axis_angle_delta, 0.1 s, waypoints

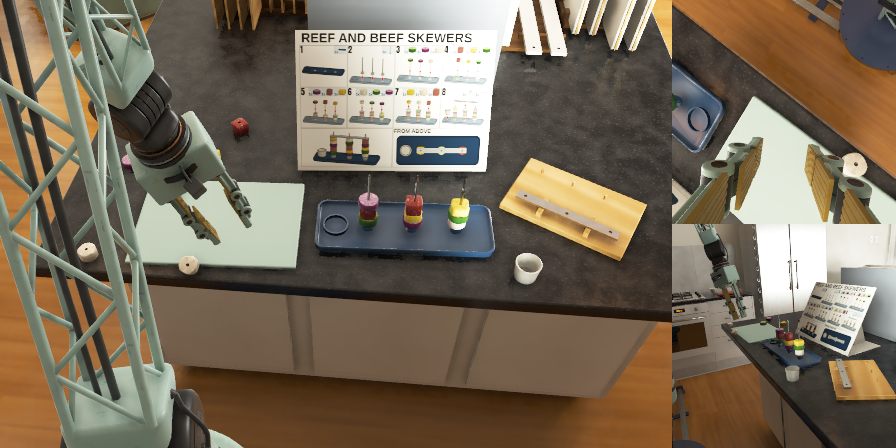R 514 18 137, 19 -22 -96, -45 84 -28, 53. Camera -220 -251 1018, 65 6 -76, 9 -100 -1

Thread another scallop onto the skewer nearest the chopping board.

position: -2.5 8.2 -2.7; rotation: 0.78 0.46 0.42 1.2
